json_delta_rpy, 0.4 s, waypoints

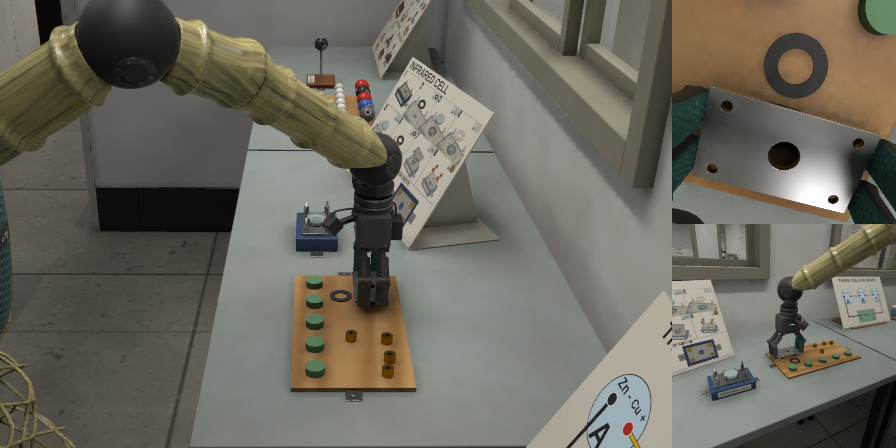R 817 -43 25, 1 0 -100, 2 100 0, 100. Camera 681 -1275 728, 6 90 -43, 100 -5 2

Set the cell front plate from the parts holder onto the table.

{"arm": {"position": {"x": 4.4, "y": 0.1, "z": 11.7}, "grip": 0.80}}
